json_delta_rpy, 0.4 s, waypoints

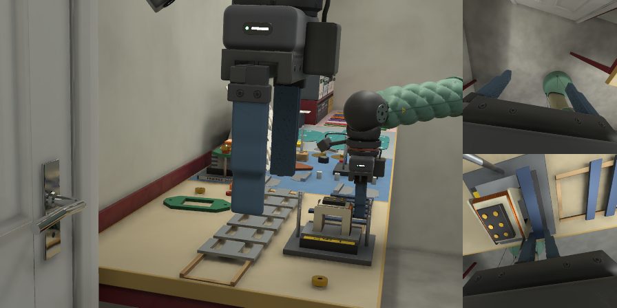R 570 -339 75, -3 1 -100, 0 -100 -1, 18. L 605 469 321, 0 0 -100, 0 -100 0, 110. Base. Camera 518 893 422, 26 -95 -19, -96 -27 4

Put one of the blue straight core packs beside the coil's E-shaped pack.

{"right": {"position": {"x": 0.7, "y": 3.8, "z": -19.0}, "rotation": {"roll": -0.5, "pitch": -0.5, "yaw": 0.0}, "grip": 0.00}, "left": {"position": {"x": -0.1, "y": -0.1, "z": 0.1}}}
